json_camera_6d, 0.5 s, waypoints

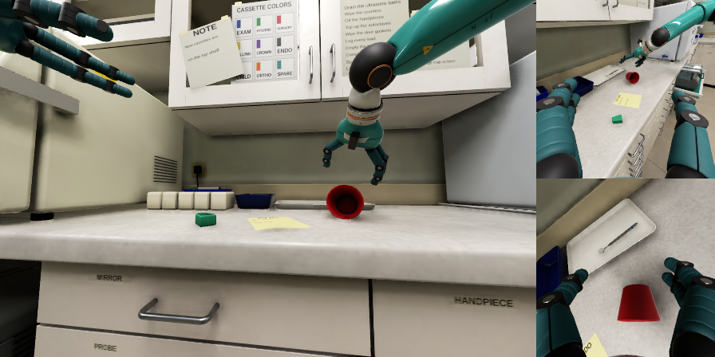R 214 -24 464, 18 66 73, 82 31 -48, 106, tips 0 -62 145, 12 61 147, -12 60 147. L -209 -154 239, 84 18 51, 51 7 -86, 126, tips 0 75 145, 12 -74 147, -12 -74 147. Camera 65, 0 -100 7
{"right": {"position": [0.214, -0.024, 0.464], "rotation": [0.550, -0.680, 0.486, 0.816, 0.314, -0.485], "gripper": 0.106, "thumb": [0.000, -0.062, 0.145], "index": [0.012, 0.061, 0.147], "middle": [-0.012, 0.060, 0.147]}, "left": {"position": [-0.209, -0.154, 0.239], "rotation": [0.191, -0.981, 0.028, 0.506, 0.074, -0.859], "gripper": 0.126, "thumb": [0.000, 0.075, 0.145], "index": [0.012, -0.074, 0.147], "middle": [-0.012, -0.074, 0.147]}}

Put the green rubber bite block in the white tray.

{"right": {"position": [0.176, -0.005, 0.411], "rotation": [0.137, -0.887, 0.440, 0.947, -0.012, -0.320], "gripper": 0.106, "thumb": [0.000, -0.063, 0.145], "index": [0.012, 0.061, 0.147], "middle": [-0.012, 0.061, 0.147]}, "left": {"position": [-0.209, -0.153, 0.239], "rotation": [0.192, -0.981, 0.029, 0.506, 0.074, -0.859], "gripper": 0.126, "thumb": [0.000, 0.075, 0.145], "index": [0.012, -0.074, 0.147], "middle": [-0.012, -0.074, 0.147]}}
